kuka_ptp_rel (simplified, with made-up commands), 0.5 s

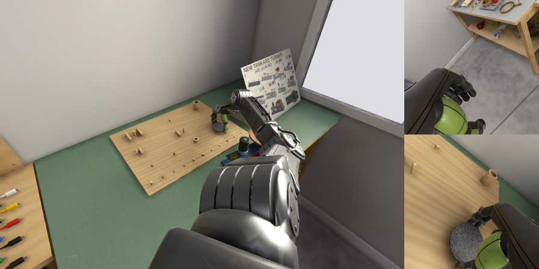R joints -26 56 55 59 63 -57 -19, 223 -798 29, -1 -1 -100, 77 -63 0, 65, tips 15 6 125, 24 87 126, 6 87 125, -10 40 60, -21 40 55. L joints -47 59 93 131 68 -109 41, 221 532 285, 1 1 -100, -71 -71 -1, 41, tips 15 -19 124, 21 -75 125, 4 -75 125, -13 -75 121, -28 -76 109. Torso joints 463. Base. Head -70 40. Camera 48 -81 592, 26 -72 -64, -94 -34 0

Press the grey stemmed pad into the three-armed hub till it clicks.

R: PTP_REL {A1 -7.32, A2 0.27, A3 8.38, A4 7.12, A5 0.17, A6 -5.62, A7 4.15}
R: GRIP(50.8)
R: SET_ring({ring_x 0.0, ring_y 0.4, ring_z -1.5})
R: SET_little({little_x -0.3, little_y 1.0, little_z -2.4})
L: PTP_REL {A1 -0.01, A2 -0.11, A3 -0.04, A4 0.03, A5 -0.04, A6 0.08, A7 -0.05}
L: GRIP(40.4)
